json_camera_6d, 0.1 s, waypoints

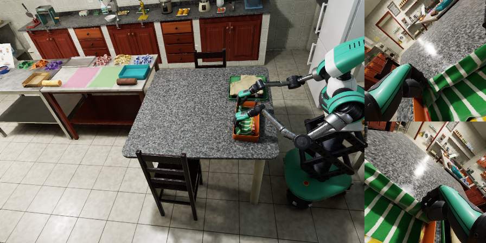R 468 -141 1889, -3 71 70, -98 -16 12, 0, tips 18 50 120, 24 60 126, 4 52 123, -12 50 122, -27 53 109. L 411 13 1734, -4 70 72, 96 22 -16, 0, tips 13 -63 114, 20 -47 122, 3 -54 124, -13 -51 122, -27 -53 109. Base. Camera 2109, -13 -73 -68
{"right": {"position": [0.468, -0.141, 1.889], "rotation": [-0.199, 0.687, -0.699, -0.979, -0.162, 0.120], "gripper": 0.000, "thumb": [0.018, 0.050, 0.120], "index": [0.024, 0.060, 0.126], "middle": [0.004, 0.052, 0.123], "ring": [-0.012, 0.050, 0.122], "little": [-0.027, 0.053, 0.109]}, "left": {"position": [0.411, 0.013, 1.734], "rotation": [0.273, -0.684, 0.677, 0.961, 0.222, -0.163], "gripper": 0.000, "thumb": [0.013, -0.063, 0.114], "index": [0.020, -0.047, 0.122], "middle": [0.003, -0.054, 0.124], "ring": [-0.013, -0.051, 0.122], "little": [-0.027, -0.053, 0.109]}, "base": [0.000, 0.000, 0.000]}

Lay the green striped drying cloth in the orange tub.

{"right": {"position": [0.476, -0.138, 1.888], "rotation": [-0.200, 0.683, -0.703, -0.979, -0.156, 0.127], "gripper": 0.000, "thumb": [0.020, 0.073, 0.106], "index": [0.020, 0.036, 0.116], "middle": [0.005, 0.046, 0.120], "ring": [-0.013, 0.051, 0.122], "little": [-0.027, 0.053, 0.109]}, "left": {"position": [0.420, 0.016, 1.733], "rotation": [0.273, -0.684, 0.676, 0.961, 0.217, -0.170], "gripper": 0.000, "thumb": [0.020, -0.072, 0.107], "index": [0.020, -0.036, 0.116], "middle": [0.005, -0.047, 0.120], "ring": [-0.013, -0.051, 0.122], "little": [-0.027, -0.053, 0.109]}, "base": [0.001, 0.000, 0.000]}
